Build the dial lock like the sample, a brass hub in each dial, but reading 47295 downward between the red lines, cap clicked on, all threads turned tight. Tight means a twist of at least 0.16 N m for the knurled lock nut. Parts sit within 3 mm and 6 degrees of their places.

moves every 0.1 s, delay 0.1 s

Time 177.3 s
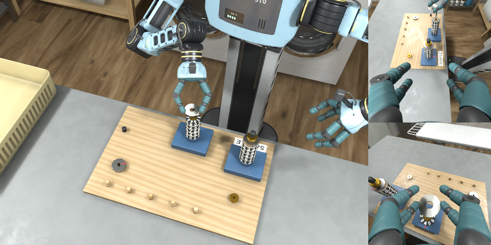C552 R507717432503566425400500496037t519473631i519527631m481528631r481472631e463729514 L590704406437575517526500596072t519544631i519456631m481456631r481544631e666679458

R501518507
R500515503m500493498
R500512501
R500508501
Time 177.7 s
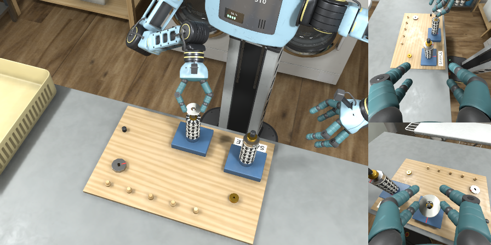C552 R508723435501567426400500498037t519473631i519527631m481528631r481472631e462731518 L589704406437575517526500596072t519544631i519456631m481456631r481544631e666679458

R499506501
Rr500507499
hold
Rr500507498
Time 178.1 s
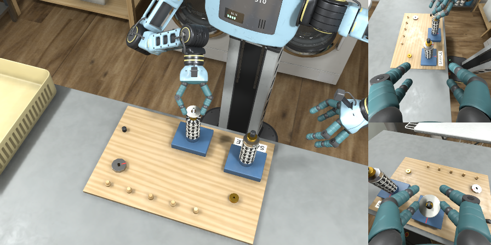C552 R508726435501567426400500498037t519473631i519527631m481528631r481472631e462732520 L589704406437575517526500596072t519544631i519456631m481456631r481544631e666679458

R500500502m500493499
hold
Rr500507498
hold
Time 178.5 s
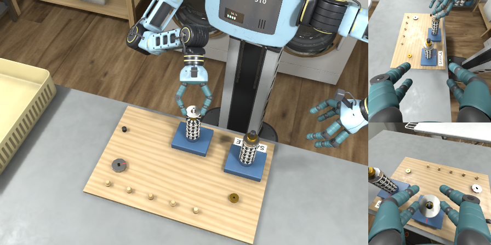C552 R508726435501567426400500498037t519473631i519527631m481528631r481472631e462732520 L589704406437575517526500596072t519544631i519456631m481456631r481544631e666679458

Rm500492499r500507499
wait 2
Rm500492498r500508499
hold
R500501501m500491498
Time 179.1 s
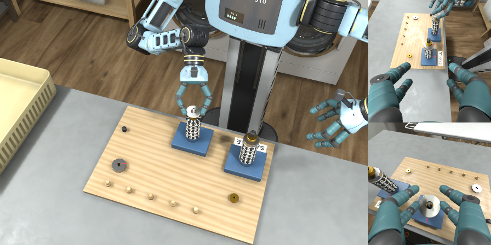C552 R508726435501567426400500498037t519473631i519527631m481528631r481472631e462732520 L589704406437575517526500596072t519544631i519456631m481456631r481544631e666679458

R500503500
R500504501
R500503501
R500502501r500509498
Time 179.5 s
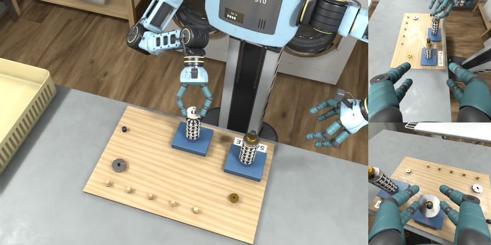C552 R508727435501567426400500498037t519473631i519527631m481528631r481472631e462732520 L589704406437575517526500596072t519544631i519456631m481456631r481544631e666679458

R500502500
R500502501
R500501502
R500500503
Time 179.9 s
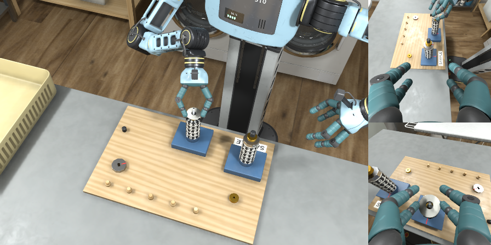C552 R509728435501567426400500498037t519473631i519527631m481528631r481472631e462732521 L589704406437575517526500596072t519544631i519456631m481456631r481544631e666679458

R499500503m500491498r500509498
R498500502
R498501501
Rr500510498
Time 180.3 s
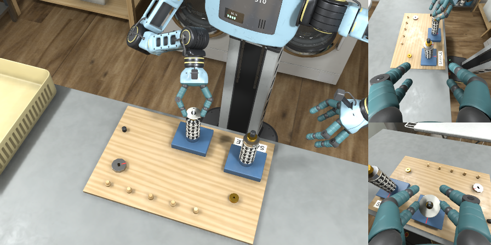C552 R508728435501567426400500498037t519473631i519527631m481528631r481472631e462733521 L589704406437575517526500596072t519544631i519456631m481456631r481544631e666679458

R500501501
hold
Rm500490498
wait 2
R500503501
R500506501
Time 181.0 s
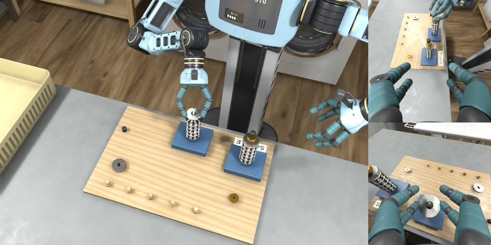C552 R508729435501567426400500498037t519473631i519527631m481528631r481472631e462733521 L589704406437575517526500596072t519544631i519456631m481456631r481544631e666679458

R499508501
R499507502r500510498
hold
hold
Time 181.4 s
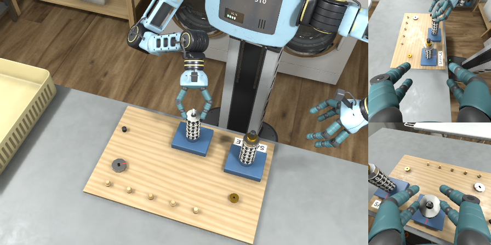C552 R508731435501567426400500498037t519473631i519527631m481528631r481473631e462733523 L589704406437575517526500596072t519544631i519456631m481456631r481544631e666679458

R500500501
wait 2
Rr500511498
Rm500489498
Rt500493500i500507500m500496498r500504499
Rt500481500i500519500m500510500r500489500
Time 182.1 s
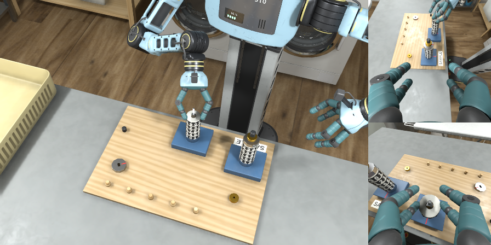C552 R508731435501567426400500498038t519473631i519527631m481528631r481473631e462733523 L589704406437575517526500596072t519544631i519456631m481456631r481544631e666679458

R499498500t500478500i500523500m500519500r500480500
R499495496500499500500m500522500r500477500
R497490489501498500500r500484499
R492483477502496500500m500508499r500492499e498488477
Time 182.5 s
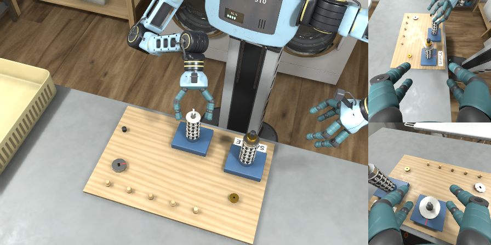C552 R508731434502567426400500498080t519451631i519548632m481545631r481454632e462733523 L589704406437575517526500596072t519544631i519456631m481456631r481544631e666679458

R484479466503495500500m500503500e496482471
R471483460503494500500r500499500
R459493460503493500500
R448506467503493500500
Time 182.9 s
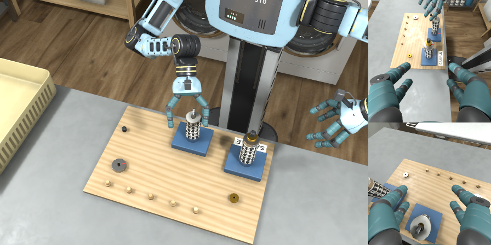C552 R502725422506570429400500491084t519450631i519550631m481550631r481450631e461728514 L590704406437575517526500596072t519544631i519456631m481456631r481544631e666679458

R442516475502493500500
R440525483502494500500
R441530488502494500500
R442534491502495501500
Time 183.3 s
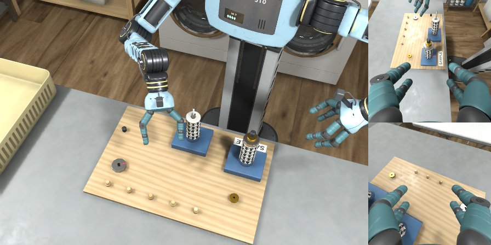C552 R484731412512573432401500483084t519450631i519550631m481550631r481449631e457724515 L589704406437575517526500596072t519544631i519456631m481456631r481544631e667679458

R443536494502496501500
R443537496502496501500
R445537498
R450535499501497501500
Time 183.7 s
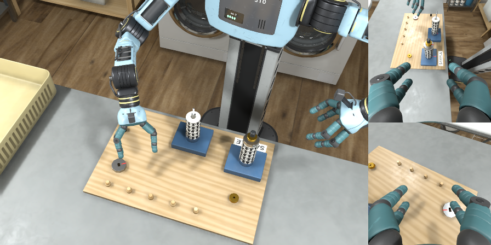C552 R464743409516575435403500477084t519450631i519550631m481550631r481449631e454723518 L589704406437575517526500596072t519544631i519456631m481456631r481544631e667679458

R457532500
R471526501501499501500
R483519502
R493513502
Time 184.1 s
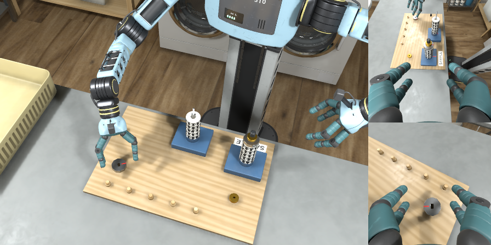C552 R451754408517575436403500475084t519450631i519550631m481550631r481449631e453723518 L589704406437575517526500596072t519544631i519456631m481456631r481544631e667679458

R498509501
R500507501
R500505501
R500504501
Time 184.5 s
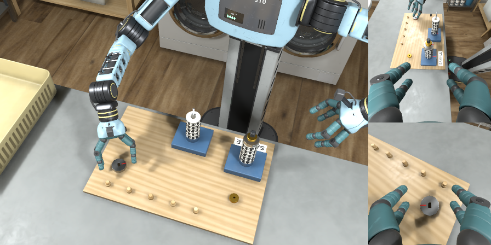C552 R450758408516576437403500475084t519450631i519550631m481550631r481449631e454723518 L589704406437575517526500596072t519544631i519456631m481456631r481544631e667679458

hold
R500501501
hold
hold
R500500502m500499500r500502500
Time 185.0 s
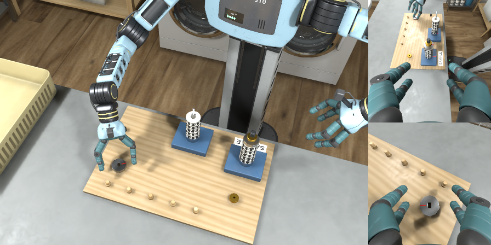C552 R450759408516576437403500475084t519450631i519550631m481550631r481449631e454724518 L589704406437575517526500596072t519544631i519456631m481456631r481544631e667679458

R500502502500499500500t500511500i500489500m500488500r500513500
R500506501
R500510501t500511500i500489500m500489500r500512500
R500513501500499500500t500511500i500489500m500489500r500512500
R500512502t500511500i500489500m500488500r500512500
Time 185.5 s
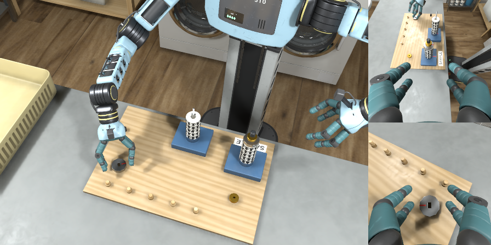C552 R450760408517576437403500474064t519460631i519541631m481540631r481461631e455724518 L589704406437575517526500596072t519544631i519456631m481456631r481544631e667679458

R499510501t500512500i500488500m500488500r500512500
R499506501t500505500i500489500m500493500r500505500
Rt500506500i500494500m500494500r500499500
Rt500503499i500496499m500495499r500504499
